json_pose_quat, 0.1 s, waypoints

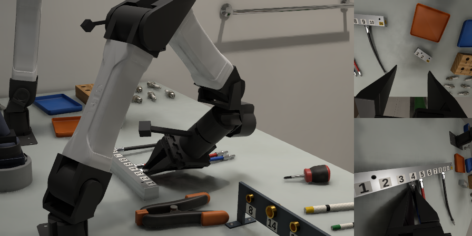R 271 -74 819, -40 57 -72, -8 76 64, 10. L 311 242 955, 0 2 -100, 4 100 2, 75. Camera -97 -1124 1278, 36 88 -30, 93 -37 2
{"right": {"position": [0.271, -0.074, 0.819], "rotation": [0.178, 0.106, -0.922, -0.328], "gripper": 0.010}, "left": {"position": [0.311, 0.242, 0.955], "rotation": [0.001, -0.019, -1.000, -0.008], "gripper": 0.075}}

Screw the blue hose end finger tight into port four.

{"right": {"position": [0.271, -0.071, 0.821], "rotation": [0.169, 0.055, -0.984, -0.020], "gripper": 0.000}, "left": {"position": [0.312, 0.242, 0.955], "rotation": [0.001, -0.018, -1.000, -0.008]}}
